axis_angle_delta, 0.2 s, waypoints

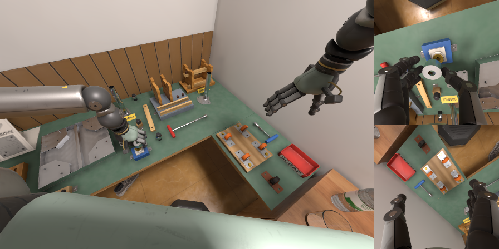R 478 -317 345, 0 0 -100, 0 100 0, 126, tips 0 -75 145, 23 74 147, 0 74 147, -23 74 147. L 409 304 104, 13 1 -99, -30 95 -3, 34, tips 0 18 147, 23 -42 147, 0 -34 151, -23 -41 147. Base. Camera 129 9 659, 61 7 -79, 11 -99 0

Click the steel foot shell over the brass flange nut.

right position: 0.0 0.1 0.0; index: 0.0 0.0 0.0; middle: 0.0 0.0 0.0; ring: 0.0 0.0 0.0
left position: -0.8 0.7 -1.0; rotation: -0.49 -0.21 0.84 3.0; gripper: 1.9; thumb: 0.0 -0.7 -0.2; index: 0.0 0.0 0.0; middle: 0.0 1.2 -0.2; ring: 0.0 0.0 0.0
base: 0.0 0.0 0.0
